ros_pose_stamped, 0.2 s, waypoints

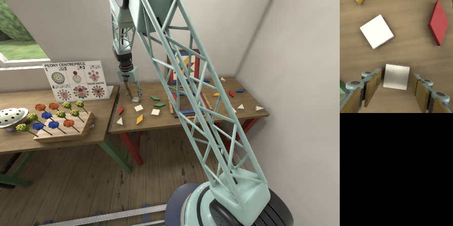R 814 386 49, 0 0 -100, 28 96 0, 68. Base. Camera 58 200 652, 66 -9 -75, -13 -99 0
pose: {position: {x: 0.8145, y: 0.3863, z: 0.0488}, orientation: {x: 0.139, y: 0.990, z: 0.000, w: 0.001}}
gripper: {position: 0.0680}
base: {forward: 0.0000, left: 0.0000, turn_left: 0.000}

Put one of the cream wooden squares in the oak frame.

pose: {position: {x: 0.8145, y: 0.3863, z: 0.0388}, orientation: {x: 0.140, y: 0.990, z: 0.001, w: 0.001}}
base: {forward: 0.0000, left: -0.0002, turn_left: 0.000}
